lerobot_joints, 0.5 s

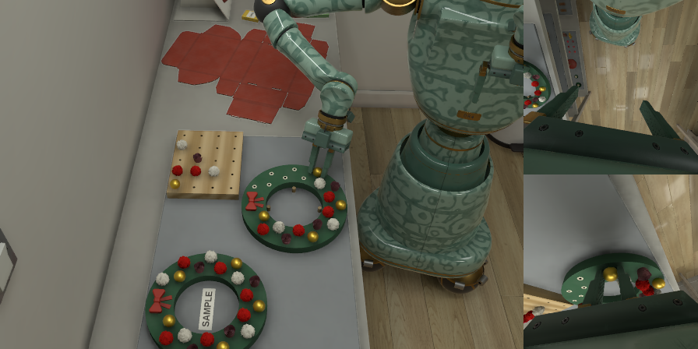R joints 56 79 -74 133 62 -79 98, 419 -345 56, 41 -8 -91, 20 98 0, 24. L joints 132 19 -94 118 150 -100 126, 348 28 312, 0 0 -100, 0 100 0, 110. Torso joints 259. Base. Camera 1392 -209 1105, -65 -19 -74, -28 96 0
{"right_j1.pos": 56.4, "right_j2.pos": 78.6, "right_j3.pos": -74.4, "right_j4.pos": 132.6, "right_j5.pos": 61.7, "right_j6.pos": -79.4, "right_j7.pos": 98.2, "right_grip.pos": 22, "left_j1.pos": 132.0, "left_j2.pos": 19.2, "left_j3.pos": -93.7, "left_j4.pos": 117.8, "left_j5.pos": 149.7, "left_j6.pos": -99.5, "left_j7.pos": 126.3, "left_grip.pos": 100, "t1.pos": 259.3, "forward.pos": 0.0, "left.pos": 0.0, "turn_left.pos": 0.0}

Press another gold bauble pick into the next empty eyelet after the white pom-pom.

{"right_j1.pos": 55.6, "right_j2.pos": 78.0, "right_j3.pos": -74.8, "right_j4.pos": 132.0, "right_j5.pos": 60.2, "right_j6.pos": -78.8, "right_j7.pos": 98.5, "right_grip.pos": 35, "left_j1.pos": 131.9, "left_j2.pos": 19.2, "left_j3.pos": -93.8, "left_j4.pos": 117.8, "left_j5.pos": 149.6, "left_j6.pos": -99.5, "left_j7.pos": 126.3, "left_grip.pos": 100, "t1.pos": 259.8, "forward.pos": -0.1, "left.pos": 0.1, "turn_left.pos": 0.0}
